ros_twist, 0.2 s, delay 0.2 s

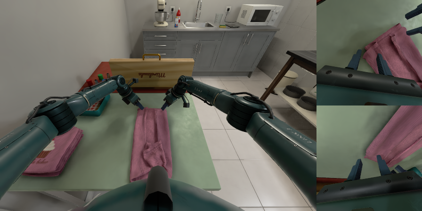R 646 -46 843, 15 41 -90, -77 62 15, 42. L 651 113 842, 16 -40 -90, -77 -63 14, 43. Base. Head 0 43. Camera 112 0 1349, 73 0 -68, 0 -100 0

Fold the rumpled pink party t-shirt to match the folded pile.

right_twist: {linear: {x: -0.004, y: 0.005, z: -0.040}, angular: {x: 0.00, y: 0.00, z: 0.00}}
right_gripper: {position: 0.042}
left_twist: {linear: {x: -0.004, y: -0.004, z: -0.038}, angular: {x: 0.00, y: 0.00, z: 0.00}}
left_gripper: {position: 0.043}
cmd_vel: {linear: {x: 0.000, y: 0.000}, angular: {z: 0.00}}
head: {pan: 0.00, tilt: 0.00}
